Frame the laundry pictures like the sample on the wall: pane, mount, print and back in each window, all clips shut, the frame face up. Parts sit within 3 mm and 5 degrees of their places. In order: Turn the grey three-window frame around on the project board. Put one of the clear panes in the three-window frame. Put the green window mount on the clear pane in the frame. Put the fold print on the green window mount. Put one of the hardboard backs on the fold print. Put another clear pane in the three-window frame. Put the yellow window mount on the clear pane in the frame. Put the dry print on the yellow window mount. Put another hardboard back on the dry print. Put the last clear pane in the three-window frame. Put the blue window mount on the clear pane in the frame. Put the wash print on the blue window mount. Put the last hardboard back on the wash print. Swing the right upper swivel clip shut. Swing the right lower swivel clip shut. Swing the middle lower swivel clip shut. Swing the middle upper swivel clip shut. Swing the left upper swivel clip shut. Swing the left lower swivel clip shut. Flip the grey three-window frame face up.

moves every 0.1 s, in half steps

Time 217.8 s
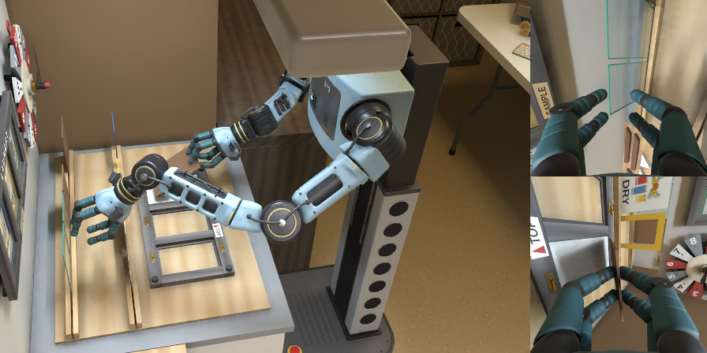C541 R465778583415547478455412488000t519490629i519506629m481509629r481493629e540765665 L409765495430569483567572517030t519523631i519477631m481478631r481523631e522740489

L436542486496500507500
Rt500505499 L467540493
L490530499
hold
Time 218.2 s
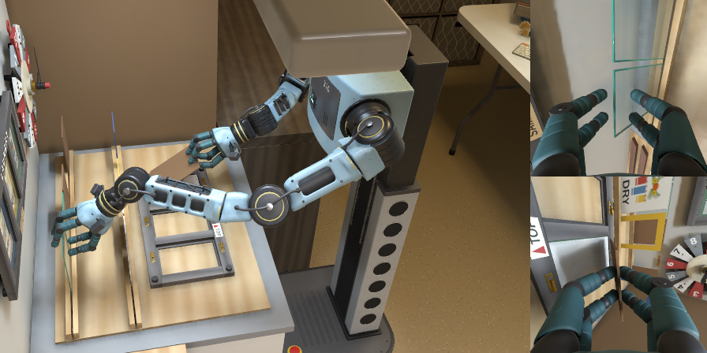C541 R465778583415547478455412488000t519491630i519506629m481509629r481493629e540765665 L400771493428567482565574516030t519523631i519477631m481478631r481523631e517736496

Rt500504498
L503500503
hold
hold
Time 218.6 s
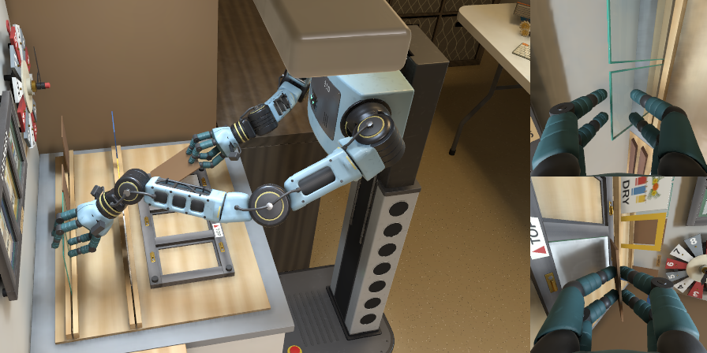C541 R465778583415547478455412488000t519491629i519506629m481509629r481493629e540765665 L400772493428567482565574516030t519523631i519477631m481478631r481523631e517737496

hold
R502500501
L504498501
hold
R500500500
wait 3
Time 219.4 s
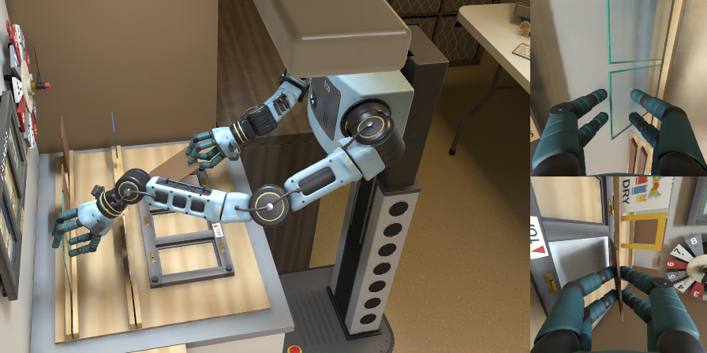C541 R465778583415547478455412488000t519491629i519506629m481509629r481493629e540765665 L401772494428567482565574516030t519523631i519477631m481478631r481523631e517737496

R504512498497504500500 L502500501t500496500i500505500m500505500r500495500
R504526495 L502502501
R504536495497504500500 Lt500496500i500505500m500505500r500495500
R504536498 Lt500496500i500505500m500505500r500495500
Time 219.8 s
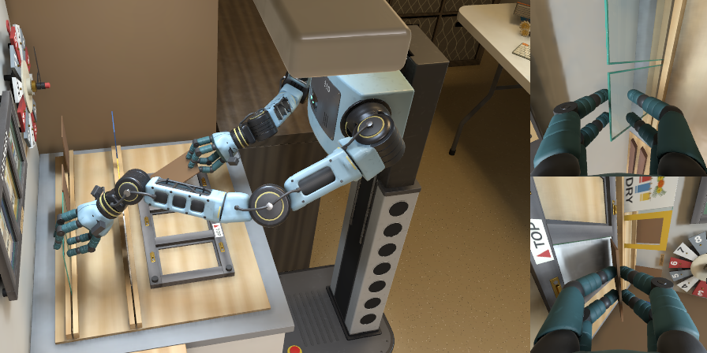C541 R465782582414547479454412490000t519491629i519506629m481509629r481493629e541766664 L400772494428567482565574516021t519519631i519482631m481482631r481518631e517737496

R504528498498500499500 Lt500496500i500505500m500505500r500495500
R504520498498500496500 Lt500496500i500505500m500505500r500495500
R505520497498498493500 Lt500496500i500505500m500505500r500495500
R507522498499498492500 Lt500496500i500505500m500505500r500497500
